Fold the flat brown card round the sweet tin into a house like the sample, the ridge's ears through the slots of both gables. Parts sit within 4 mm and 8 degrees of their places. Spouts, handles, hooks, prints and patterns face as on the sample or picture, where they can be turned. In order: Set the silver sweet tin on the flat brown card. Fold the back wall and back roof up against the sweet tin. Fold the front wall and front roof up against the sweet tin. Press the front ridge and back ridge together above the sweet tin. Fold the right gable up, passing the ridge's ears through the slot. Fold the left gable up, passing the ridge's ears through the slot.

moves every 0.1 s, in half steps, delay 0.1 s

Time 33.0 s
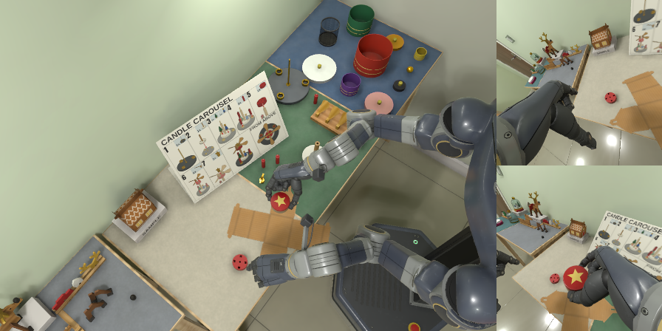C564 R507775354476581446408500540032t514512624i515574625m506545562r490543556l478542551e574786421 L500784308496600504600504502072t515512623i516396624m506455582r490460581l479460584e571792327

Lm500501495l500499486
Rt502518498 Lr500500498
L500498498m500500497r500499496l501500497
L496492499501500504500
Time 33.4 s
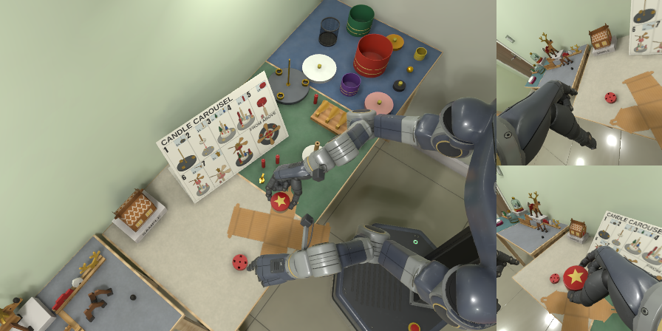C564 R507775354476581446408500540032t514512624i515574625m506545562r490543556l478542551e574786421 L499784308496600504600504501071t515512623i515396624m506456575r490460569l479461561e571792327

L490484500501502508500r500500498l500500499e488500490
L484474499504504511500e481502483
L475468498504504513500e476500478
L472458501505504517500e471500472
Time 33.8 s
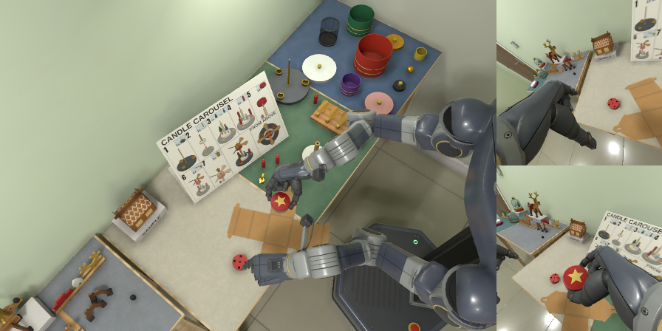C564 R507775354476581446408500540032t515512624i515574625m506545562r490543556l478542551e574786421 L496779308490599506599510500071t515512623i515396624m506456574r490460567l479461560e569792325

L470452501506506521500e468502467
L467446499506508523500e465502461
L466442502506510523500e464500453
L468442503504512524500e464500445
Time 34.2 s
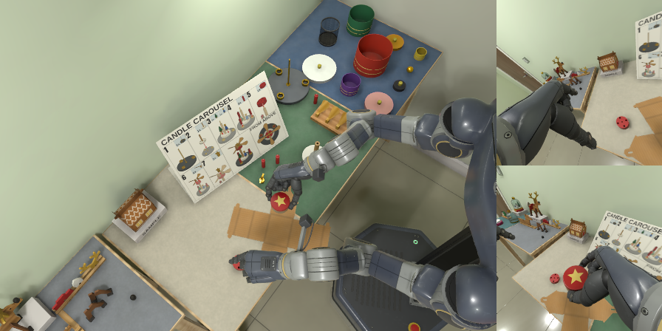C564 R507775354476581446408500540032t515512624i515574625m506545562r490543556l478542551e574786421 L488768309474596510596526495071t515512623i515396624m506456574r490460567l479461560e562792318

L474444504504514524500e465502439
L479448506504516522500e466502431
L483454507503518520500e469500424
L487464508503520516500e474500419
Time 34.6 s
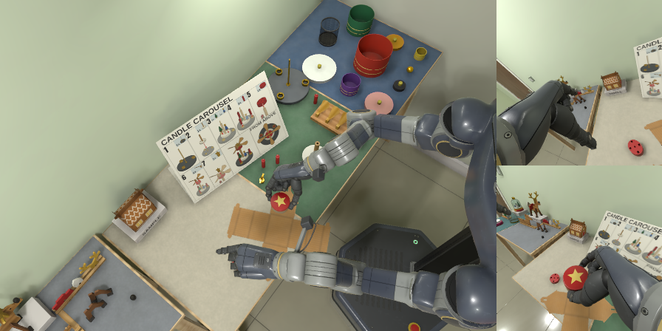C564 R507775354476581446408500540032t515512624i515574625m506545562r490543556l478542551e574786421 L481756310460590516590542485071t515512623i515396624m506456574r490460567l479461560e553792304

L493476509502520512500e482500416
L497488509503520506500e489500413
L501504508504518499500e495500410
L505518503507516495500e503500408
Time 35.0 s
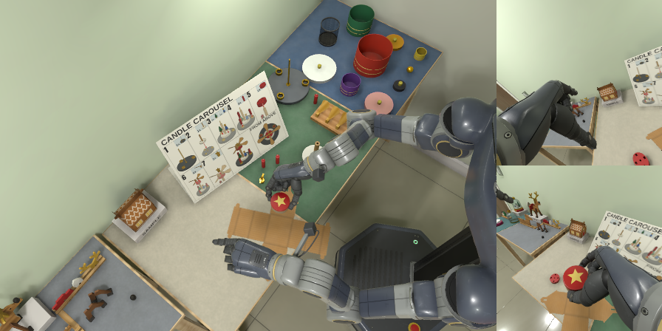C564 R507775354476581446408500540032t515512624i515574625m506545562r490543556l478542551e574786421 L479752313457587524584548473071t515512623i515396624m506456574r490460567l479461560e549791286

L508530501510516488500e511500409
L511540496511514482500e518496414
L515548491512510478500e524496417
L520552488514508475500e531496422
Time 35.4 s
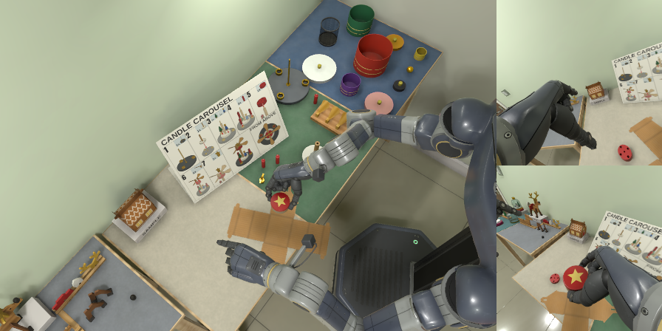C564 R507775354476581446408500540032t515512624i515574625m506545562r490543556l478542551e574786421 L481760313470589534585541467071t515512623i515396624m506456574r490460567l479461560e551791265

L524554484516506473500e534496427
L525554482517502471500e538496435
L525554480517500469500e537496441
L527550479517498471500e538494449
